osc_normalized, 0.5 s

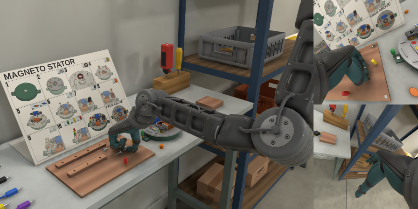R 384 -29 169, 0 0 -100, 100 1 0, 96, tips 15 -12 123, 21 106 124, 4 106 125, -13 107 122. L 300 657 4, 0 0 -100, -65 -76 0, 1, tips 18 -34 107, 19 -56 108, 7 -43 72, -10 -40 63. Base. Camera -501 780 529, 88 -25 -41, -27 -96 1

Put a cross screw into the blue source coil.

[0.000, 0.000, 0.000, 0.000, 0.000, 0.000, -1.00, 0.000, 0.000, 0.000, 0.000, 0.000, 0.000, 0.000, 0.000, 0.000, 0.000, 0.000, 0.000, -0.147, -0.121, 0.007, 0.000, -0.007, 0.292, 0.99, 0.000, 0.000, 0.000, 0.000, 0.000, 0.000, 0.000, 0.000, 0.000, 0.000, 0.000, 0.000, 0.000, 0.000, 0.000]
